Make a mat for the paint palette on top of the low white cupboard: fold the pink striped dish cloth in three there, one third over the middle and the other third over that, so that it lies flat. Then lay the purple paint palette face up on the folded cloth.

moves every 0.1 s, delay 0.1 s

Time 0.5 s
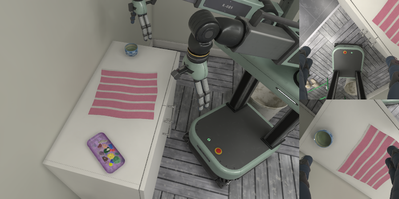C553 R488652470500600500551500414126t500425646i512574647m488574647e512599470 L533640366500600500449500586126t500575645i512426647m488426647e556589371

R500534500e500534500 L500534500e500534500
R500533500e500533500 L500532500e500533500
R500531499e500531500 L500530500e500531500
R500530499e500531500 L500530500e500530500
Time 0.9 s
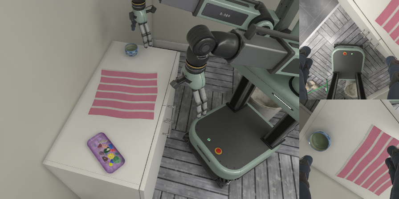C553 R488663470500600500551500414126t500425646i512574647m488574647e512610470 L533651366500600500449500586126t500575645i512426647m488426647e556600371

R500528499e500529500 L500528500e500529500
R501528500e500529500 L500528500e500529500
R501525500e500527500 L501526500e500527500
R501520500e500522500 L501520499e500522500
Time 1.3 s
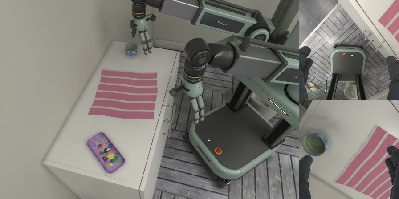C553 R488672470500600500551500414126t500425646i512574647m488574647e512619470 L533660366500600500449500586126t500575645i512426647m488426647e556609371

L501512499
hold
hold
hold
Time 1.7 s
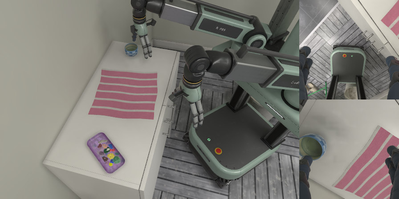C553 R488676470500600500551500414126t500425646i512574647m488574647e512622470 L533664366500600500449500586126t500575645i512426647m488426647e556612371

R502501497500508500500t500504500i500496500m500496500 L496504502500508500500t500496500i500505500m500505500
R504502495500515500500t500512500i500488500m500488500 L492507505500515500500t500488500i500512500m500512500
R506502493500521500500 L489509507500521500500t500488500i500512500m500512500
R507502492500523500500t500510499i500489499m500489499 L488509508500523501500t500490500i500511500m500511500
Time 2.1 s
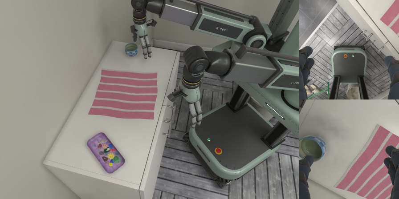C553 R488677469500600500542500409116t500433646i512566647m488566647e513623469 L531666367500600500458500591116t500568646i512434647m488434647e554614372

R508502492500524501500t500507499i500490499m500490499 L488509507500524501500t500493500i500511500m500511500
R508502492500524501500t500506500i500489500m500489500 L488510507500524501500t500494500i500511500m500511500
R507502493500524501500t500506500i500488500m500488500 L488510508500524500500t500494500i500511500m500511500
R507503493500524500500t500506500i500487500m500487500 L488510508500524500500t500494500i500511500m500511500
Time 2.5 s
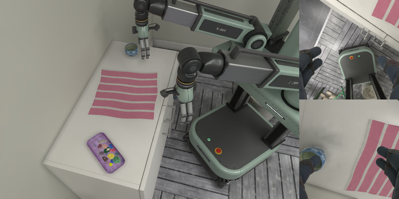C553 R491678467499600500516500401094t500442645i512553646m488553646e516624467 L527669369499600500484500599093t500558646i512447647m488447647e551616374

R507503492500524500500t500507500i500488500m500488500 L487510508500524500500t500493500i500511500m500511500
R507504492500524500500t500508500i500488500m500488500 L487511507500524501500t500492500i500511500m500511500
R507504492500524500500t500509500i500488500m500488500 L488511507500524501500t500491500i500512500m500512500
R508504492500524500500t500509500i500488500m500488500 L488510508500524501500t500491500i500512500m500512500
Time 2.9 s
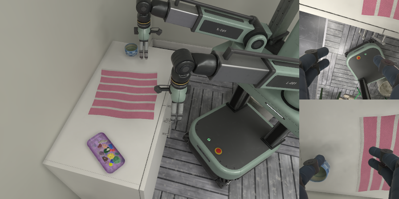C553 R493679464499600500489500401072t500450646i512539647m488539647e518625465 L523673372499600500511500599073t500550646i512460647m488460647e547619376

R508504492499524500500t500509500i500488500m500488500 L488510508500524501500t500491500i500512500m500512500
R508505492499524501500t500509500i500488500m500488500 L488510508500524500500t500492500i500512500m500512500
R507505492499524501500t500512500i500489500m500489500 L488511507500524500500t500489500i500513500m500513500
R507505492500524500500t500512500i500495500m500495500 L488511507500524500500t500488500i500506500m500506500
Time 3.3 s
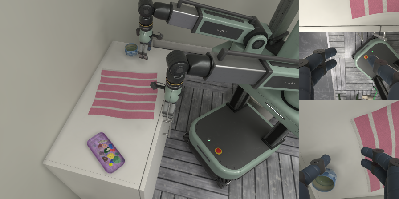C553 R495681462498600500462499407047t500461646i512525647m488525647e521627463 L519676375499600500537500593049t500540646i512474647m488474647e543622379

R507505492500524500500t500512500i500496500m500496500 L487511507500524501500t500488500i500506500m500506500
R507506493500524500500t500512500 L487511508500524501500t500487500
R507506493500524501500t500503499i500497499m500497499 L488511508500524501500t500496499i500505499m500505499
R507506493499524501500t500511496i500489497m500489497 L488511508499524501500t500488496i500510497m500510497
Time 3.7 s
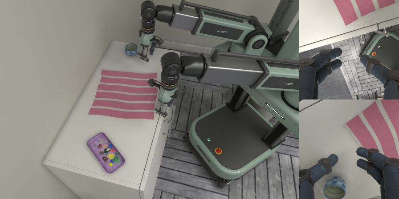C553 R498683460498600500439499421028t500475646i512520647m488520647e523629461 L515680377498600500561501579027t500525646i512481647m488481647e540625380

R507506492499524501500t500503499i500498499m500498499 L488511508499524501500t500495499i500502499m500502499
R508507492499524500500t500512497i500493498m500493498 L488511507499524500500t500489497i500505498m500505498
R508507492500524500500t500500502i500505502m500505502 L488512507500524500500t500501501i500495501m500495501
R508508492500524500500t500502500i500499500m500499500 L488512507500524500500t500502501
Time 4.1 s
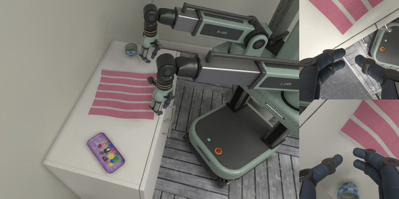C553 R500685457498600500420498441014t500483643i512514645m488514645e526631459 L511684380498600500580502559013t500516644i512486645m488486645e536629383

R507508492500524500500t500496503i500505502m500505502 L488512508500524501500t500504502
R507508492499524500500t500497501 L488512508500524501500
R507509492499524501500 L488512508500524501500
R507510492499524501500 L487512508499524501500
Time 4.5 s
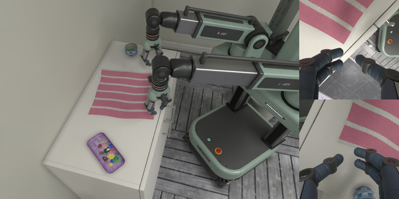C553 R502688455498600500406498465020t500480645i512518647m488518647e528633457 L507688383498600500593502535021t500520645i512482646m488482646e532632385

R508511492499524501500 L488512507499524501500
R507512493499524500500 L488513507499524500500
R507514493499524500500 L488514508499524500500
R507514493500523500500 L488513508500523500500
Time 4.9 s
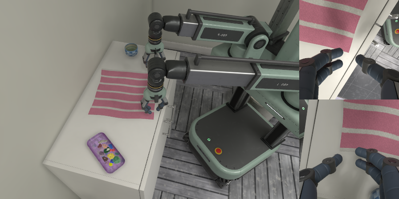C553 R504692452497600500400497491022t500480645i512519647m488519647e531637456 L503693385497600500600503509021t500520645i512482646m488482646e528636387

R505510494500517500500 L492509505500517501500
L496505502
hold
R501500500
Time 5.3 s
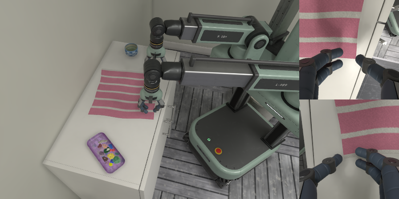C553 R506696451497600500400497509022t500480645i512519647m488519647e532639454 L500696387497600500600503491021t500520645i512482646m488482646e527638388

hold
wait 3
L500498499
R501498499
hold
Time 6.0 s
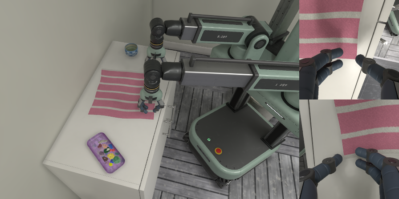C553 R506696451497600500401497510022t500480645i512519647m488519647e532639454 L500696387496600500599504490021t500520645i512482646m488482646e527638388

hold
R500499500
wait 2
R496506500500497500500 L499506501500498500500
R493513500500495500500 L498513501500496500500
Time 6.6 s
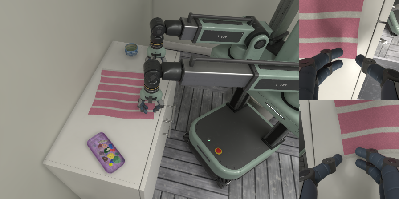C553 R506696451497600500400497509022t500480645i512519647m488519647e532639454 L500696387496600500600504491021t500520645i512482646m488482646e527638388

R493518500 L498518501500496500500
R495519500500497500500 L498519501500497500500
R498517500 L499517500
R499514500 L500514500
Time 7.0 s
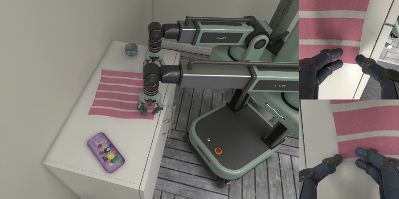C553 R504702451497600500400497505022t500480645i512519647m488519647e530644455 L499702387497600500600503495021t500520645i512482646m488482646e526643388

L501509500
hold
L500503500
Rt500500501 Lt500502501
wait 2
R500502499500500501500t500504500i500495500m500495500 Lt500497501i500504501m500504501
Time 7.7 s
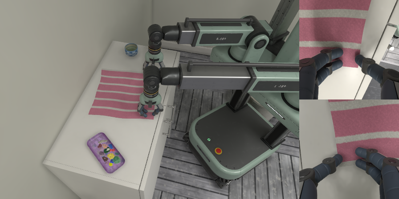C553 R504704451497600500400497504021t500480645i512519647m488519647e530645455 L499704387497600500600503495020t500519645i512482646m488481646e526645388

hold
R500502499500500502500t500505500i500495500m500495500 L500502500500500501500t500496500i500504500m500504500
R499502500500500502500i500494500m500495500 L499503500500500502500t500495500i500506500m500506500
Rt500504500i500495500m500495500 Lt500495500i500506500m500506500
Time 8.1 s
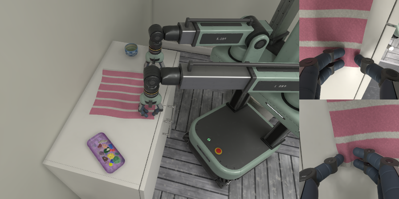C553 R504704451496600500400496504013t500483645i512514647m488514647e531645455 L500703387496600500600504495014t500517645i512486647m488485647e526645389

Rt500499500i500494500m500495500 Lt500495500
Rt500499500i500494500m500495500 Lt500495500i500506500m500506500
Ri500494500m500495500 Lt500495500i500506500m500506500
Ri500494500m500495500 Lt500495500i500506500m500506500
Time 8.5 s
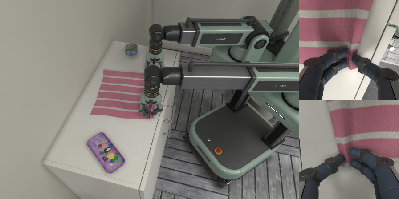C553 R504704451495600500400495504007t500483645i512507647m488508647e531645455 L499703387495600500600505495002t500512645i512492647m488492647e527645389

Ri500494500m500495500 Lt500495500i500506500m500506500
Ri500495500m500495500 Lt500495500i500506500m500505500
Rm500495500 Lt500494500m500505500
Rt500503499i500498499m500498499 Lt500498499i500503499m500502499
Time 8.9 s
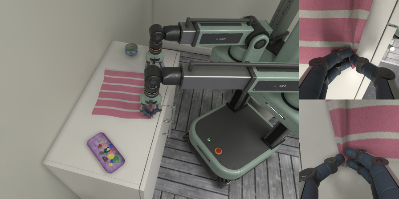C553 R504703451495600500400495504002t500483645i512501647m488502647e531645455 L499703387495600500600505495000t500510647i512496648m488496648e527644389

Rt500507498i500496498m500497498 Lt500494497i500506497m500505497
Rt500510497i500494497m500496497 L500504500t500490496i500509496m500508497
R500498503500498499500m500496498 L503499503500498499500t500487495i500510495m500510496
R500493508500497498500t500506498 L506495507500497498500
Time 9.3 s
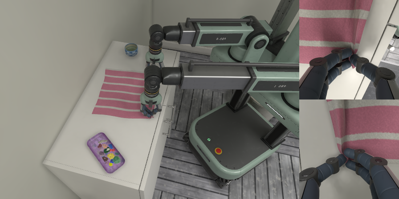C553 R504704451495600500400495504000t500487644i512500646m488500645e531645455 L499703387495600500600505495000t500509646i512497648m488497647e527644389

R499491515500494498500 L513493515500494498500t500488495m500509496
R499491520500491499500 L520493521500491499500
R499494524500487500500 L527494526500487500500
R498496526500485500500 L531496528500485500500
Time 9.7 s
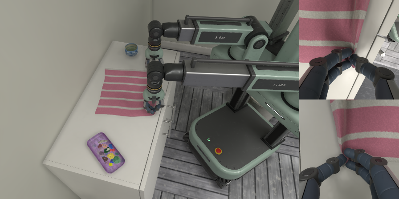C553 R503701457497600499400497495000t500487644i512500646m488500645e530643460 L505702393497600500600503504000t500509646i512497648m488498647e532643394

R498498528500483500500 L535497531500483500500
R497498529501482500500 L537498535500482500500
R497498531501481500500 L538499539500481500500
R496498533501481500500 L537499542500480500500
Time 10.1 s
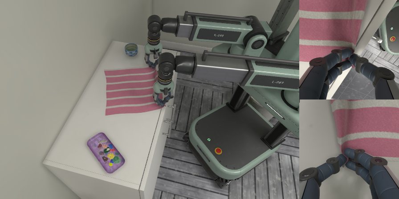C553 R502701466497600499403497475000t500487644i512500646m488500645e529643467 L516701404497600499597504524000t500509646i512497648m488498647e543643404

R495499532500481500500 L534499544501481500500
R495499531500481500500 L531499544501481500500
R495499529500483500500 L529499543501483499500
R497499527501484500500 L528499541500484499500
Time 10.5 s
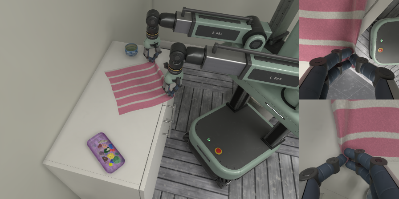C553 R501701477497600498411497455000t500487644i512500646m488500645e527643476 L527701419497600499590504544000t500509646i512497648m488498647e554643415

R501499522501487500500 L528499536500487500500
R506499518500489500500 L529498531500490500500
R511498515500493500500 L527498524500493500500
R514498513500495500500 L525498518501495500500
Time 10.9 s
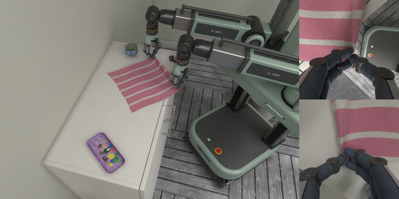C553 R502701483498600498417497444000t500487644i512500646m488500645e528643481 L536701430497600498583504555000t500509646i512497648m488498647e562642424

R512498508 L517499511
hold
R503499501
hold
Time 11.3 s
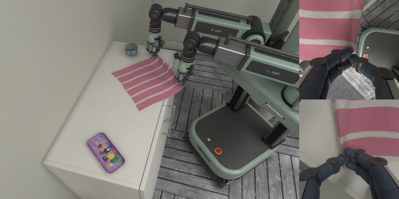C553 R505700486498600498419497442000t500487644i512500646m488500645e531643483 L541700433497600498582503558000t500509646i512497648m488498647e566642426

hold
R497492497 L498493498
R494486495 L494486495
R488480491500501500500 L488480491
R483478488 L483478487500501500500
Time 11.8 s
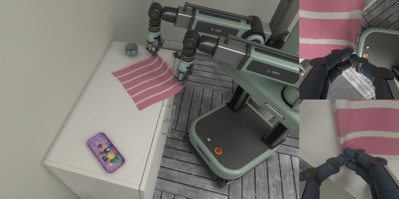C553 R503697485498600498418497442000t500487644i512500646m488500645e529640482 L539697432497600498582503557000t500509646i512497648m488498647e564640425

R477479483500502500500 L476479483
R471482480 L472483480500502500500
R468490477500502500500 L468490477
R466498476500502500500 L466498476
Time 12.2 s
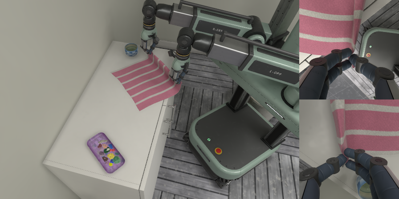C553 R495691479498600498417497444000t500487644i512500646m488500645e521635478 L530692426497600499583503556000t500509646i512497648m488498647e556635421

R468506477 L468506477499501500500
R471513479 L471512479
R477517483500501501500 L477517483
R482519487 L483519487
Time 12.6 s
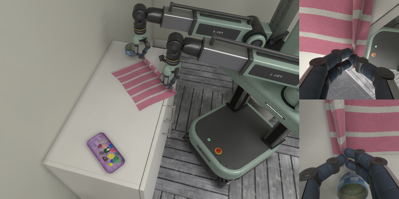C553 R485695472498600498417497445000t500487644i512500646m488500645e511638472 L520695419497600498583503555000t500509646i512497648m488498647e546637416

R488519491 L488519491
R492517494 L492517493
R496511497 L496512496
hold
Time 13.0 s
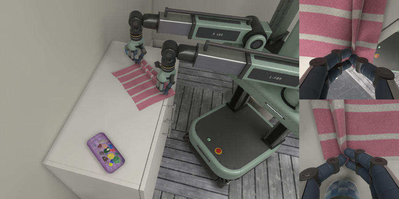C553 R481701470497600498416497445000t500487644i512500646m488500645e508642470 L517701417497600498583503555000t500509646i512497648m488498647e543642414

L500501499
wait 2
R499499498t500505498i500497498m500498499 L499499499t500490495i500508496m500506496
R498498498t500500499i500506500m500507501 L498499498t500499497i500499498m500497498
R497498497t500495501i500516501m500516502 L497498497t500508499i500488499m500487500
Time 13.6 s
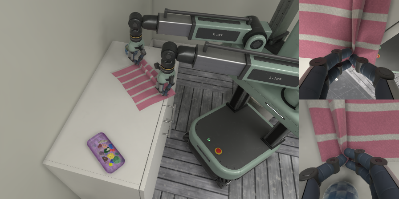C553 R481701469497600498416497445000t500487644i512500646m488500645e508643470 L517701417497600498583504555000t500509646i512496648m488497647e543643414

R496497497t500492502i500519501m500518502 L496498497t500511500i500485499m500484500
R496497496t500493502m500514501 L496497497t500511501i500485500m500485501
R496496496 L496496497t500506500i500492500m500492500
R497495497i500503500 L497495497t500502500
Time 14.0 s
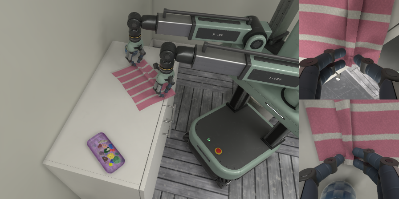C553 R480701469497600498416497445020t500481646i512517647m488517647e506642469 L515701416497600498583504555019t500519646i512483646m488483647e542642413

R497493497 L497494497
R497490497 L497491497
R497487497 L496487497
R494484495 L493484495501500500500
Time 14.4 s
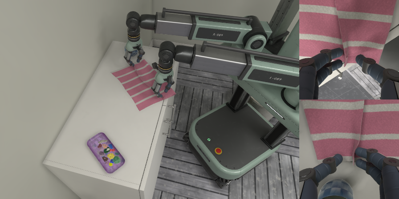C553 R479699468497600498416497445022t500480646i512519647m488519647e505640469 L514699415497600498583504555022t500520646i512481646m488481646e540640413

R489483492 L489482491
R481484486500499499500 L482484485501500499500
R473488481 L474488480
R465493477501499499500 L466493475500499499500
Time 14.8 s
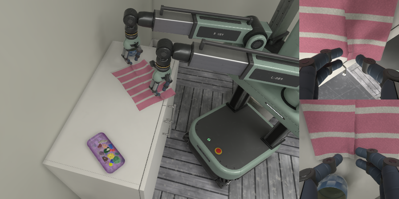C553 R475694465498600498417497445022t500480646i512519647m488519647e499636466 L510694412498600499583503555022t500520646i512481646m488481646e535636409

R461497474501499499500 L462497472
R462502474 L463502473
R466506476 L467506475
R472509480 L473509479
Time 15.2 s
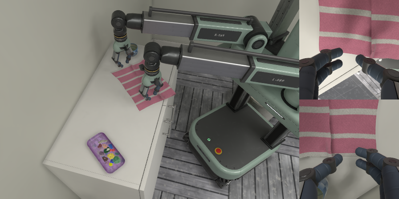C553 R462693457499600499417499444022t500480646i512519647m488519647e486636458 L498693404499600499583502556022t500520646i512481646m488481646e522636402

R477509484 L478509483
R485506489 L486507489
L493503494
hold
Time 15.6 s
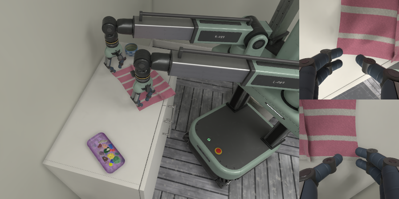C553 R455696452499600499417499444022t500480646i512519647m488519647e480638455 L491696399499600499583502556022t500520646i512481646m488481646e517638399

L500499499
hold
hold
R500505503500495500500 L498505503501506500500
R500512507500490500500 L495512505501511500500
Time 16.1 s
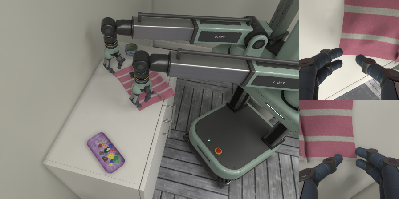C553 R455697452499600499418499443022t500480646i512519647m488519647e480638455 L491697398499600499583502555022t500520646i512481646m488481646e516638399

R500517507500489500500 L495517505500511500500
R500517505 L496517504500508500500
R500515502500496500500 L499516502
R500513501 L500513500
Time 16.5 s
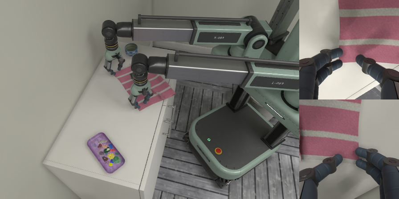C553 R454702454499600499424499436022t500480646i512519647m488519647e480643457 L489702400499600499589502546022t500520646i512481646m488481646e515643400

R500508500 L500508500
hold
hold
Rt500504500i500495500m500495500 Lt500496500i500504500m500505500
R500502499500500501500 L500502499
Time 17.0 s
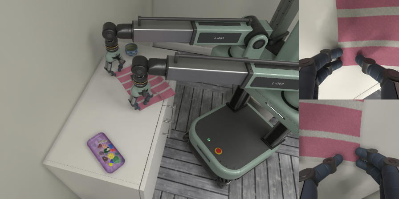C553 R455703454499600499424499435021t500481645i512519647m488519647e480644457 L489704400499600499589501546021t500520645i512481646m488481646e515644400

R500502499499500501500t500504500m500495500 L500502499499500501500t500496500i500504500
Rt500504500i500495500m500495500 Lt500496500i500504500m500504500
Rt500504500i500495500m500495500 Li500504500m500504500
Rm500495500 Lt500497500i500504500m500504500
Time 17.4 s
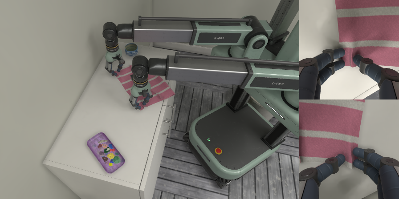C553 R455704454498600498424498435010t500486645i512513646m488513646e480644457 L489704400498600499589502546011t500514645i512486646m488486646e515644400

R500502500t500503501i500495500m500495500 Lt500497501i500504501m500504501
Rt500503501i500496500m500496500 Lt500497501i500504501m500504501
Rt500503500i500496500m500495500 Lt500497501i500504500m500504500
Rt500504500i500495500m500495500 Lt500496500i500506500m500505500
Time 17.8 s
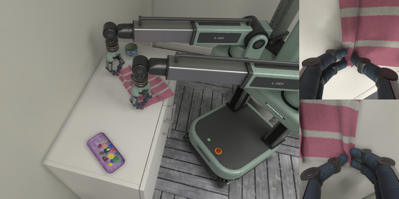C553 R455703454498600498424497435002t500490645i512508647m488508647e480644457 L489703400498600499589503546003t500511645i512490647m488491647e515644400

Rt500504500i500495500m500495500 Lt500495500i500505500m500505500
Ri500495500m500495500 Li500505500m500505500
Rt500499500i500494500m500494500 Lt500495500i500506500m500506500
Rt500503499i500497499m500497499 Lt500498499i500502499m500503499
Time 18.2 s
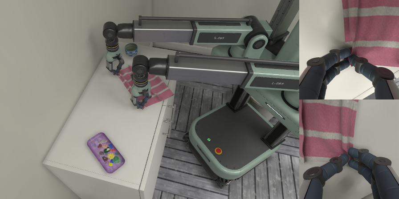C553 R454703454498600498424497435000t500490646i512505648m488504648e480644457 L489703400497600499589503546000t500508647i512495648m488494648e515644400

Rt500508497i500494497m500494497 Lt500494497i500505497m500506497
Rt500512495i500492496m500493496 Lt500489495i500508496m500509496
R499501499m500492496 L499502499t500488495i500508497m500510496
R494497497 L495497497501500501500i500508497
R488493495501500500500 L489493494501500503500
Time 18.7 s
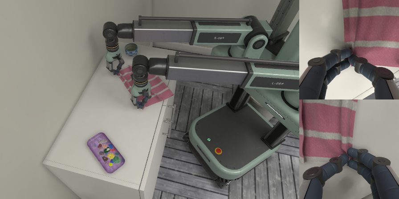C553 R454703454498600498424497435000t500491646i512504647m488504647e480644457 L489703400497600499589503545000t500507646i512496647m488495647e515644400

R479491491 L481492490501500508500
R473491488 L475491488500500512500
R471493487500500505500 L473493487500500514500
R475495489499500507500 L475495488500500513500
